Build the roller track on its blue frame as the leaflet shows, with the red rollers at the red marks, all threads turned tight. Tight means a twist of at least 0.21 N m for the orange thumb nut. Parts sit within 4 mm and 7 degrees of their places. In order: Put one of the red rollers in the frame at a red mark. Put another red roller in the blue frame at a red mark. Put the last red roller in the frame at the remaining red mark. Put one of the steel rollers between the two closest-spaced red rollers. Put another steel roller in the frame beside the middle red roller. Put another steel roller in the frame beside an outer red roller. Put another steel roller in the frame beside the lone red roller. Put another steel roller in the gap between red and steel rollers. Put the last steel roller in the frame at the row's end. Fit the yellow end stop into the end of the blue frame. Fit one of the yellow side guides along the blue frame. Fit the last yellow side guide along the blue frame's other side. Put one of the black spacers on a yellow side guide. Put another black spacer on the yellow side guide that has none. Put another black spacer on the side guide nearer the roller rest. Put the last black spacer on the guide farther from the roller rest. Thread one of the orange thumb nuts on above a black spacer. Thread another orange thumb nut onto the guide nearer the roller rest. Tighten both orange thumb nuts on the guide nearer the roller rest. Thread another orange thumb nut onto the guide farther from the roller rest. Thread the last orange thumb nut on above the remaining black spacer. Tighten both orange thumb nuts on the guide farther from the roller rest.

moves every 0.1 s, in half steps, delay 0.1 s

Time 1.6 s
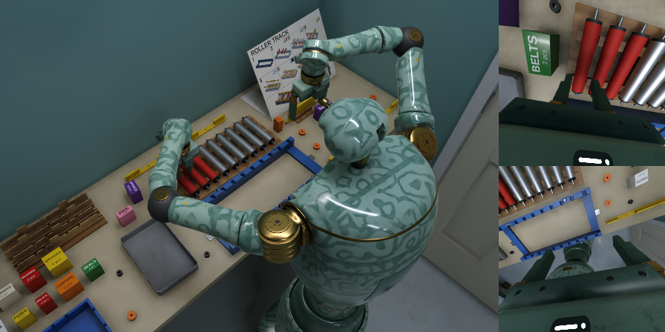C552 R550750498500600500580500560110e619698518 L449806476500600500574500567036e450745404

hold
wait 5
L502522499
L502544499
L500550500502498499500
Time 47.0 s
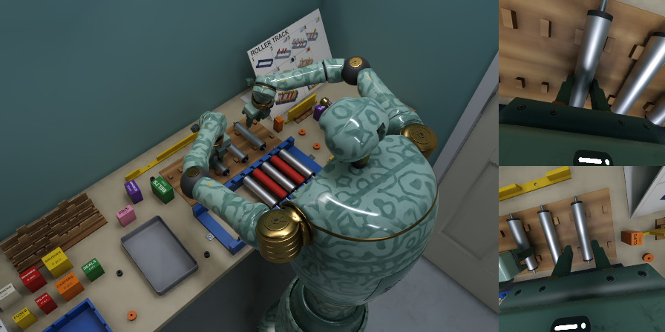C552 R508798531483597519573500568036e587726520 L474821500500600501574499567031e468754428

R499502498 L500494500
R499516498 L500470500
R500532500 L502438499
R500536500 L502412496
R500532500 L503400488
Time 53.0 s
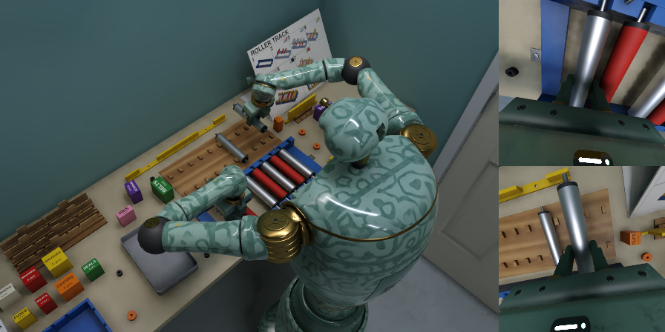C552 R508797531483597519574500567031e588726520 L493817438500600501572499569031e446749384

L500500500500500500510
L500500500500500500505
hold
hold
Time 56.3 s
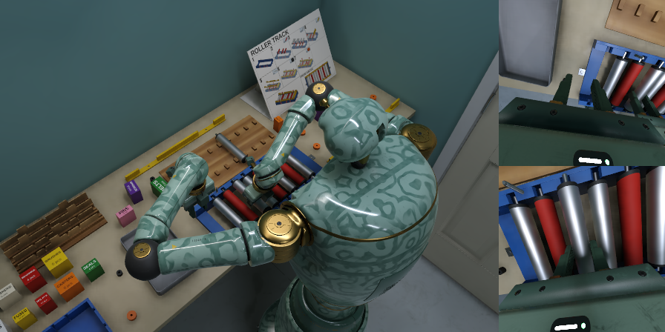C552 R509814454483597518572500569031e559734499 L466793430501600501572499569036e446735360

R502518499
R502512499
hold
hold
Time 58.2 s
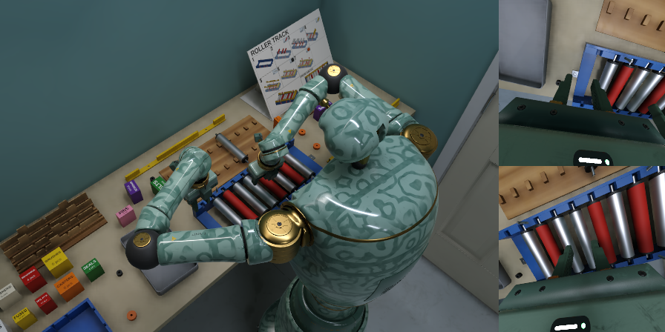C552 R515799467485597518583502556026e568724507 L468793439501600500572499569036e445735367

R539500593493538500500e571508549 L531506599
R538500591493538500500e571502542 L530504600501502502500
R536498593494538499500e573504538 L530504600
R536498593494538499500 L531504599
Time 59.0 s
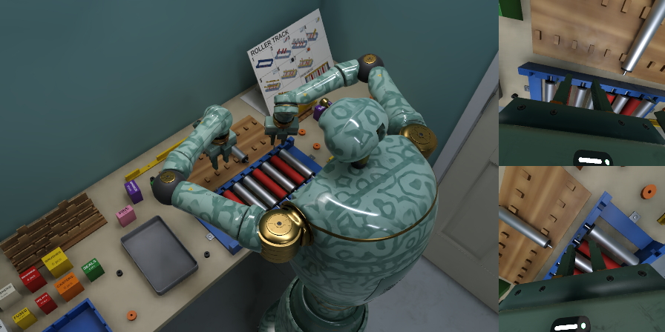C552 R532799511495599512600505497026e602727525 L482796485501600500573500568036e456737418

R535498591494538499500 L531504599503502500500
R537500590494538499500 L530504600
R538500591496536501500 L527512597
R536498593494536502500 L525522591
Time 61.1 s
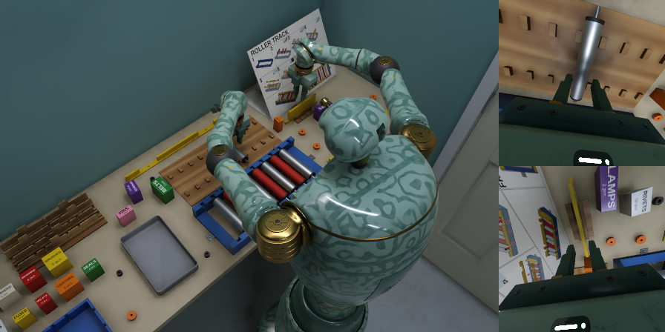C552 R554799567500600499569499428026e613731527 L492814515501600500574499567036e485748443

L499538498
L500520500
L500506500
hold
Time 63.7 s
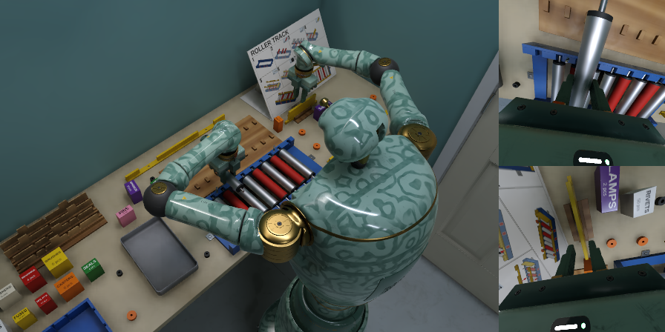C552 R554802566500600499569499428026e613733527 L487796459500600502573499568031e447736395

L494498395
L495498399
L494500412499500498500
L496500431
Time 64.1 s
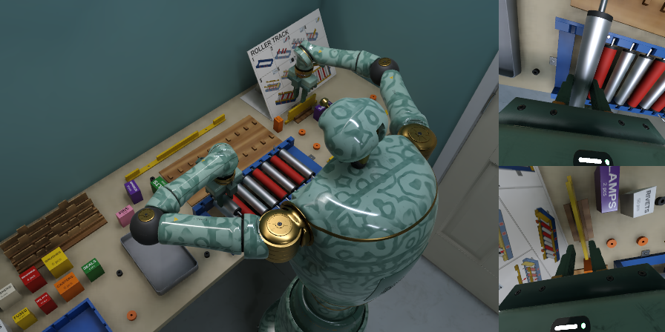C552 R554802566500600499569499428026e613733527 L486796440500600501572499569031e444735380

L499500461
hold
hold
hold
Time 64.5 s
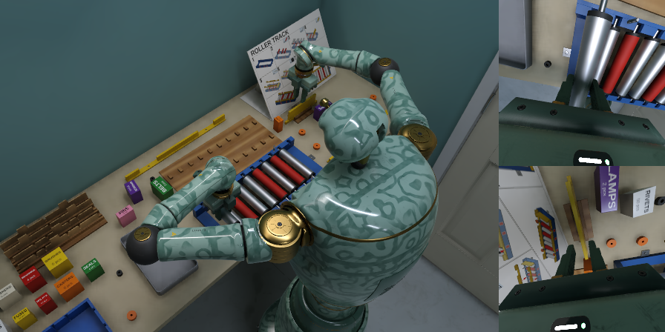C552 R555802566500600499569499428026e613733527 L485796430501600501572499569031e444735370

hold
R502520499
R501540502500502500500
R501546502
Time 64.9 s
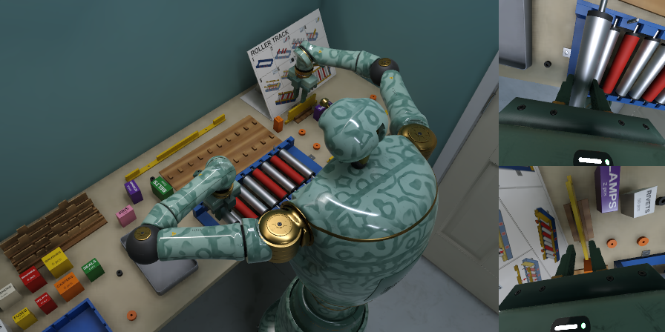C552 R555805566500600499569499428026e612735527 L485796430500600501572499569031e444735370

R501540502
R502536499
R502530499
R502518499
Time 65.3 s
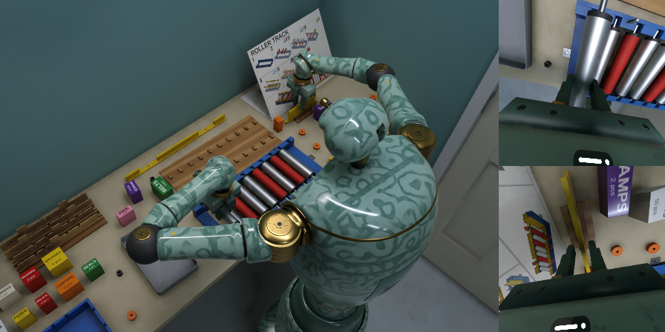C552 R555813567500600499569499427026e611739526 L485796430501600501572499569031e444735370

hold
hold
hold
R500498500501500502474
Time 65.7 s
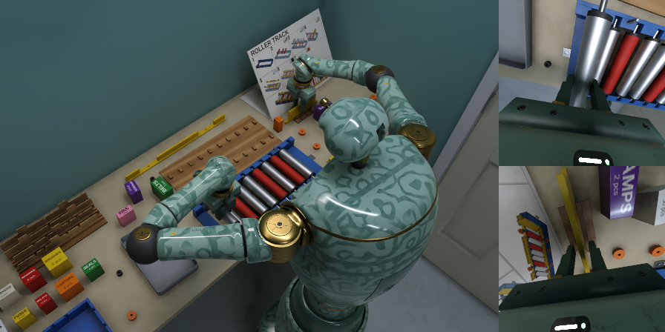C552 R555815567500600499569499427026e611740526 L485796430501600501572499569031e444735370

hold
hold
hold
R502494499 L502502499
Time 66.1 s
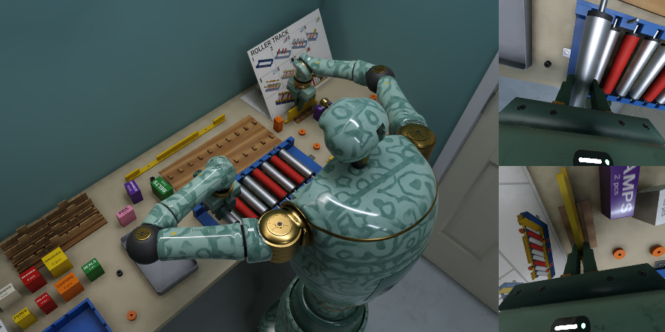C552 R555815567500600500569500427007e612740526 L485796430501600501572499569031e444735370

R502470499 L500522500
R502440499499500498500 L499544498
R501414494 L499550498
R502404489500498500500 L499542498
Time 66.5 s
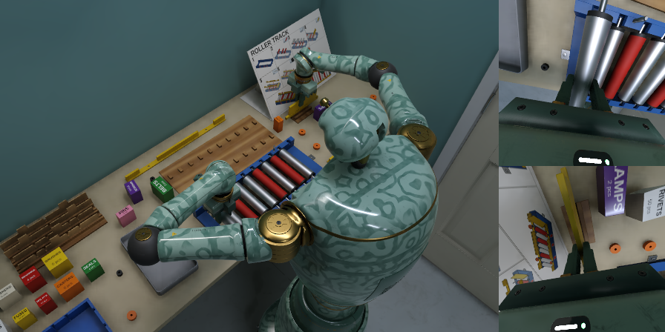C552 R555807567500600499569499427007e613737527 L485803430501600500573499569031e444738371

R505422476500490500500 L499524498
R507450465500480500500
R505470459500470500500
R505482456499466498500
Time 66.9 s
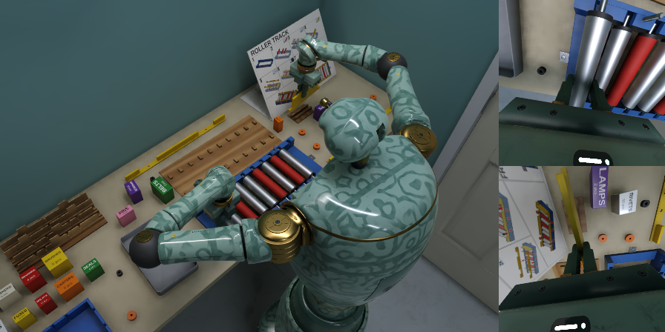C552 R555792561500600500576500435007e618727527 L485808430501600501572499569031e445742370

R505492454499464498500
R506498451500464500500
R508500447500464500500
R508498447500464500500
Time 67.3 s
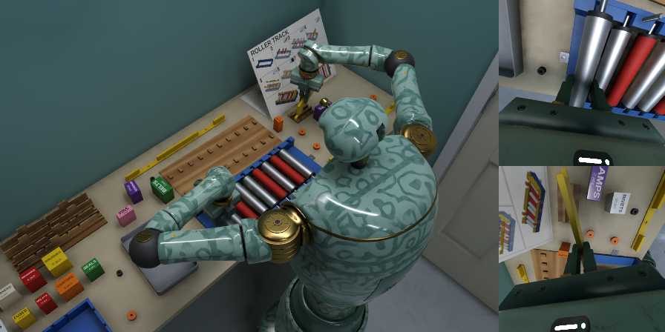C552 R557791551500600500591500459007e623725526 L484808431501600501572499569031e445741370

R506498448500464500500
R506500448499464498500
R506500448499464498500
R506498448500466500500 L502498499
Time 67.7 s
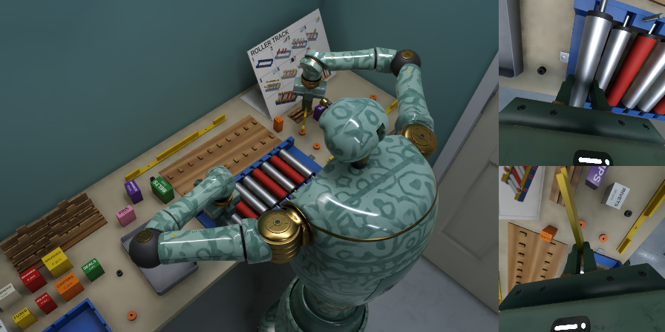C552 R558791539501600500599500486007e627724526 L484808430501600501572499569031e445741370

R506498448500466500500
R508498447500464500500
R506500448497464500500
R506500448499464498500
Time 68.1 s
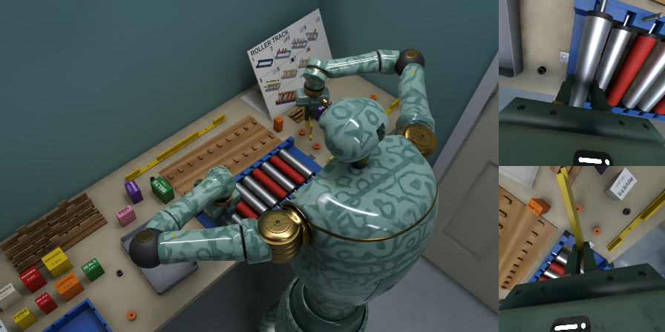C552 R559790528500600501599500513007e630723526 L485808430501600501572499569031e445741371

R506500448500464500500
R506498448500464500500
R507498450500466500500
R506500448500466500500
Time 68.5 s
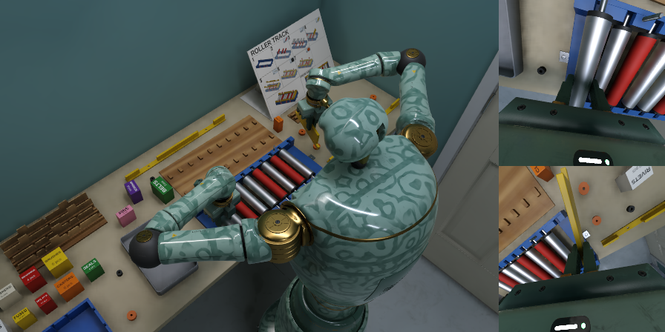C552 R560791516500600500592500540007e631722525 L485808430501600501572499569031e445741371

R508500447500464500500
R507498450499466498500
R505498456499470498500
R504500465500476500500
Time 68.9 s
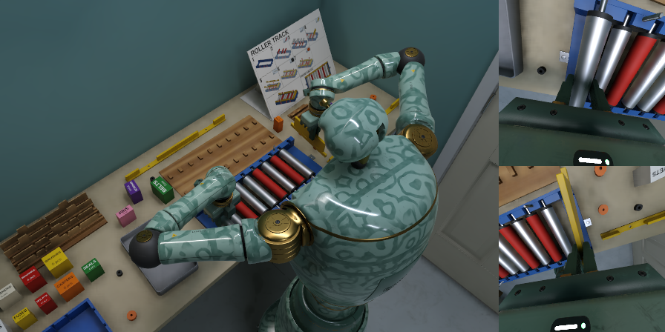C552 R562791504501600500577499564007e629721525 L485808430501600501572499569031e445741371

R503500480500486500500
R502498493
hold
hold
hold
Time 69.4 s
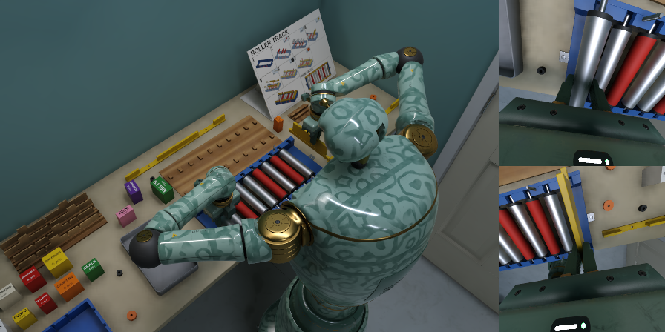C552 R562791502501600500572499569007e628721525 L485808430501600501572499569031e445741371

L500514500
L500528500
L502528499
L502524499
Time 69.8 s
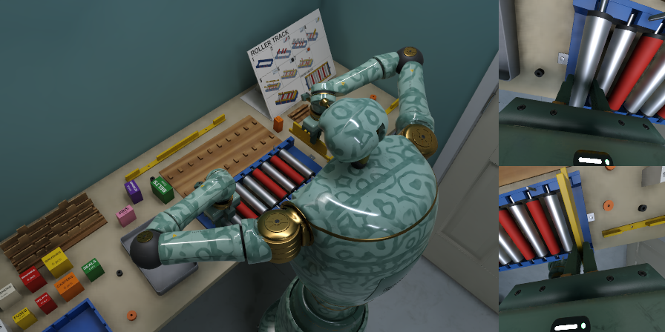C552 R562791502501600500572499569007e628721525 L484812431501600500572499569031e445743371

L500522497
L500518500
L502510499
hold
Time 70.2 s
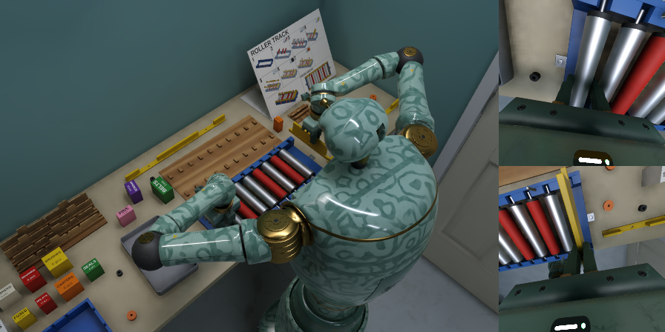C552 R562791502501600500572499569007e628721525 L484817431500600501572499569031e445746371

hold
hold
L500500500498500501510
L500500500498500501505
hold
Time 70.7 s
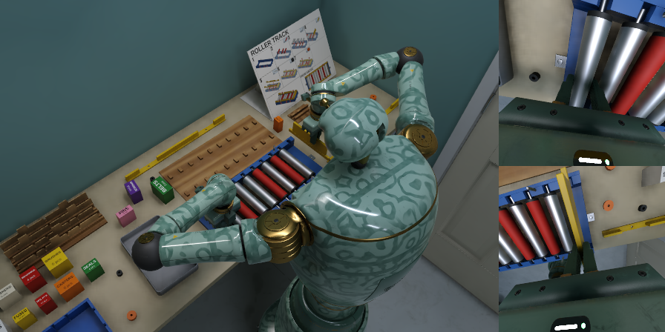C552 R562791502501600500572499569007e628721525 L485817430500600500572500569040e445746371

hold
R500502497 L500494500
R499516498 L502470499502500499500
R499532498 L500442500
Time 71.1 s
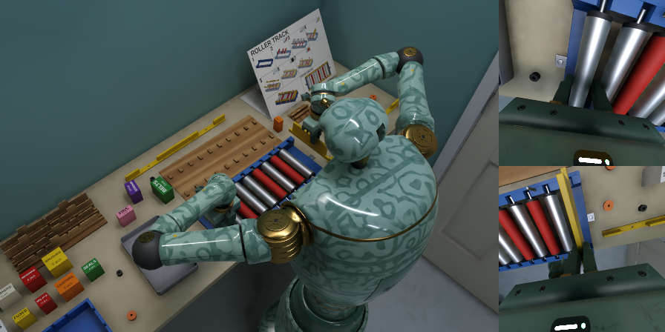C552 R562791501501600500572499569007e628721525 L485816431500600500572500569036e445746372

R500536500 L493424510500502500500
R500530500500500503500 L482424523500506503500
R500516500 L474446532500518507500
L469470538500528510486
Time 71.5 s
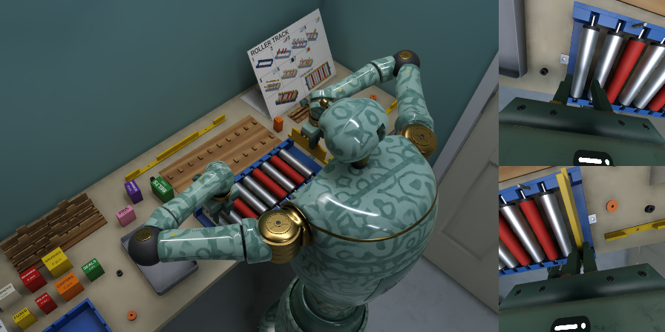C552 R562798501500600500572500569007e627725526 L483802433499600501574500567036e444738372

L461488544500534513500
L457496549500534513500
L455498553501534514500
L455498553501534514500
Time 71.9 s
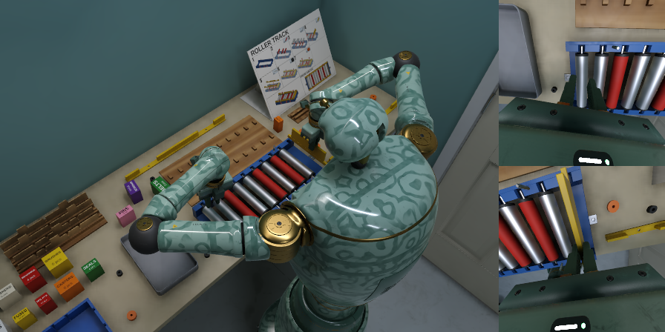C552 R562799501500600500572500569007e627725526 L474798443491600502587507548022e444737378

L455500553501534514500
L456500555502532513500
L456498555502532513500
L455498553501534514500
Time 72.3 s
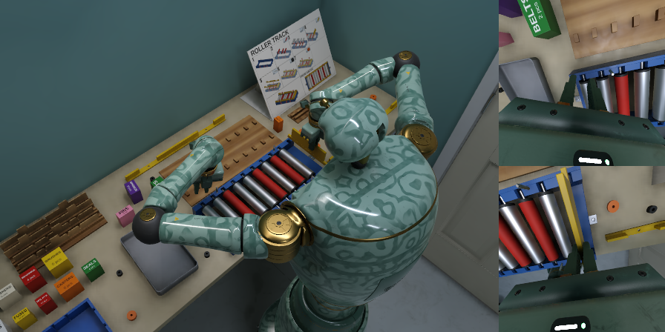C552 R562799501500600500572500569007e627725526 L464798455482598506596516524022e445739386

L456498555501534514500
L456500555502534513500
L455500556502534513500
L455498556502534513500
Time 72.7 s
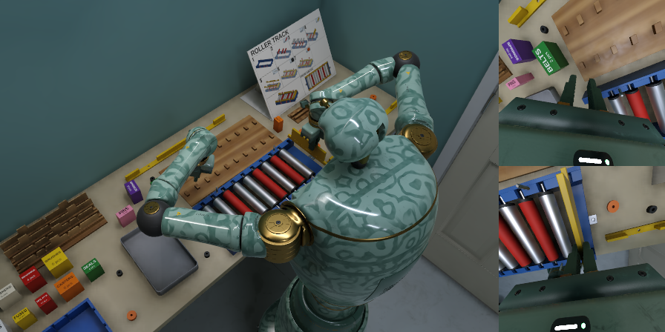C552 R562799501500600500572500569007e627725526 L455798467475596511597526499022e446741392

L456498555501534514500
L457498557502534513500
L457498557502534513500
L456498555504534515500
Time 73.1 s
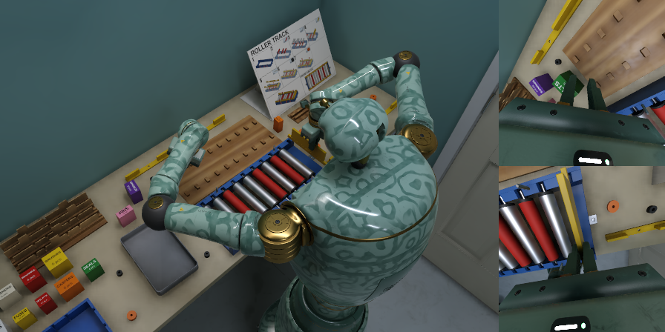C552 R562799501500600500572500569007e627725526 L445797480470593519590534475022e448744398

L456498555504534515500
L457496557502532513500
L457498557501534514500
R502500499 L459498555502534513500
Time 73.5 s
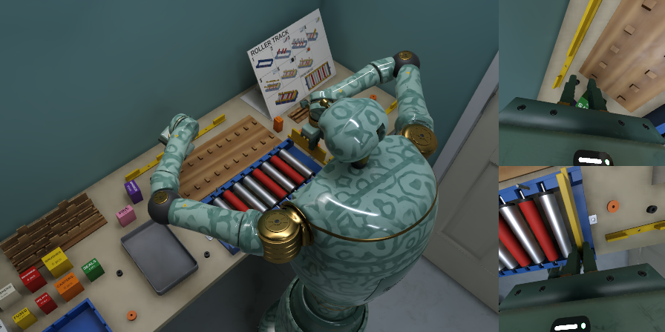C552 R562799501500600500572500569007e627725526 L435797492466590527577543454022e451746404

L465498546502528513500
L470496537503522510500
L484496522502514506500
hold
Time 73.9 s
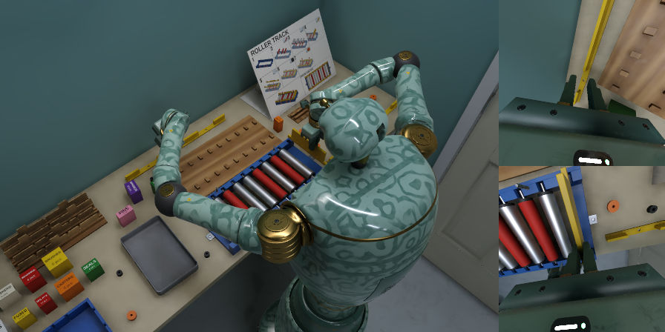C552 R562799501500600500572500569007e627725526 L427797502466587535562549438022e454748411

hold
hold
hold
R500514500
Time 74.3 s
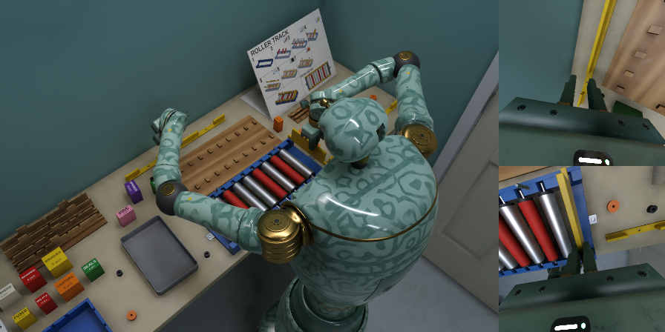C552 R562799501500600500572500569007e627725526 L426797503465587536559550437022e454748411

R500528500
R500528500
R500524497
R502520499500500500500
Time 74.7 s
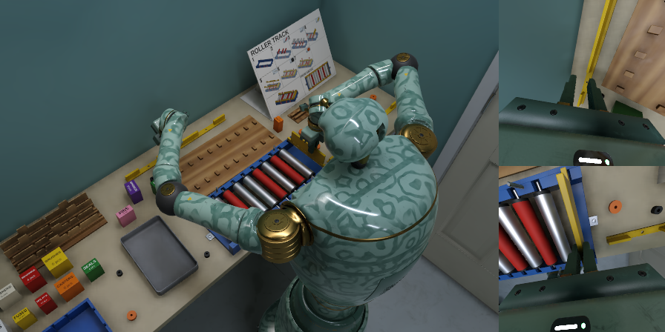C552 R562804501500600500572500569007e626728526 L426797503465587536560550437022e454748411

R502518499
R500510500
hold
hold
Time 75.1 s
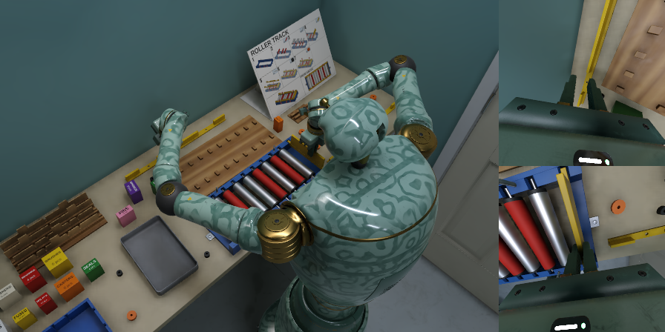C552 R562807501500600500572500569007e626730527 L426797503465586536560550437022e454748411

R500502500500500500515
hold
hold
R500498497
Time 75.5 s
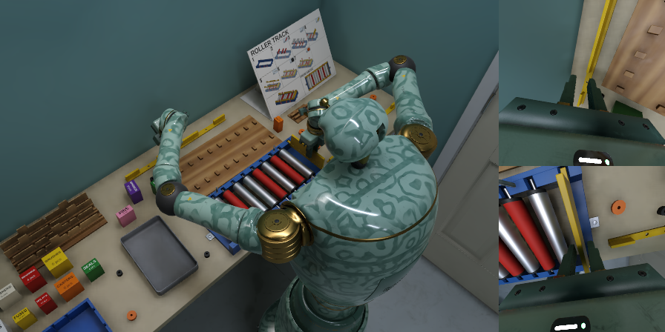C552 R562808502501600499572500569022e625730527 L426797503465587536560550437022e454748411

R500494497 L502502499
R502476499 L503524500
R502456499 L503546500
R500452500 L502550499
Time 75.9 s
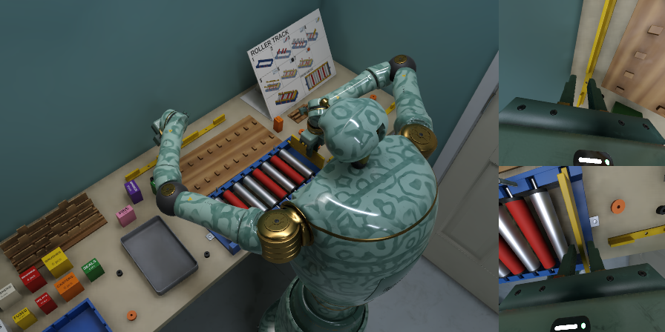C552 R562806501500600499572500569022e626729527 L427799503465587536560550437022e454749411

R500460500 L502542499
R502476499 L502524499
hold
hold
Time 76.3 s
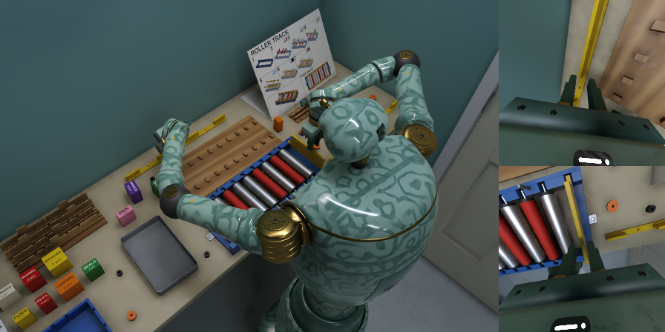C552 R562797501500600500572500569022e627724526 L427808503465587536560550437022e456753412

L500500500
hold
hold
hold
L492518506
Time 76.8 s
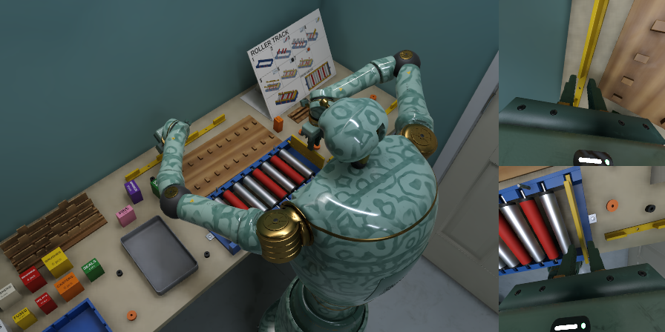C552 R562797501500600499572500569022e627724526 L427808503465587536560550437022e456753412

L482538513
L482542516
L485536516
L487532512503500500500
